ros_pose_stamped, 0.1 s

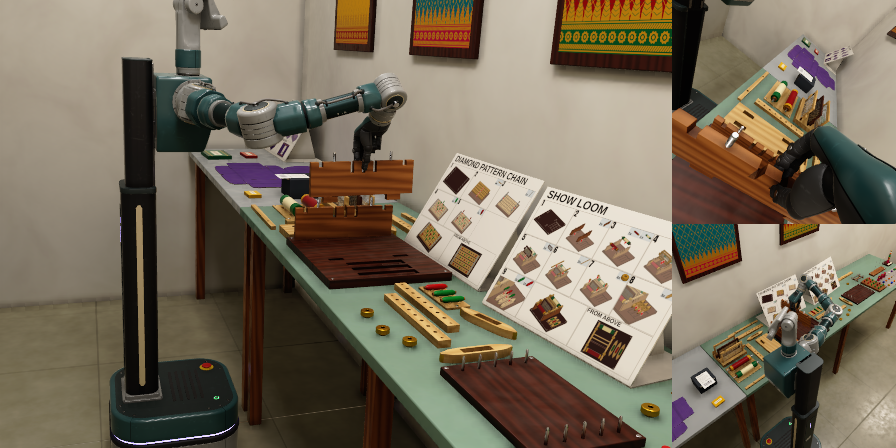R 451 -440 1052, -1 1 -100, -1 100 1, 8, tips 15 34 124, 24 57 126, 7 58 125, -10 42 56, -22 42 51. Base. Camera -195 -2113 1348, 32 92 -25, 95 -31 5
pose: {position: {x: 0.4509, y: -0.4405, z: 1.0519}, orientation: {x: 0.004, y: -1.000, z: -0.003, w: 0.003}}
gripper: {position: 0.0077}
thumb: {thumb_x: 0.0152, thumb_y: 0.0344, thumb_z: 0.1242}
index: {index_x: 0.0236, index_y: 0.0567, index_z: 0.1259}
middle: {middle_x: 0.0067, middle_y: 0.0576, middle_z: 0.1252}
ring: {ring_x: -0.0099, ring_y: 0.0422, ring_z: 0.0560}
little: {little_x: -0.0219, little_y: 0.0419, little_z: 0.0506}
base: {forward: 0.0000, left: 0.0000, turn_left: 0.000}

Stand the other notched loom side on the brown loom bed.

pose: {position: {x: 0.4519, y: -0.4846, z: 1.0279}, orientation: {x: 0.005, y: -1.000, z: 0.001, w: 0.004}}
gripper: {position: 0.0000}
thumb: {thumb_x: 0.0162, thumb_y: 0.0479, thumb_z: 0.1197}
index: {index_x: 0.0229, index_y: 0.0499, index_z: 0.1227}
middle: {middle_x: 0.0060, middle_y: 0.0527, middle_z: 0.1221}
ring: {ring_x: -0.0104, ring_y: 0.0416, ring_z: 0.0568}
little: {little_x: -0.0212, little_y: 0.0411, little_z: 0.0509}
base: {forward: 0.0000, left: -0.0002, turn_left: 0.000}
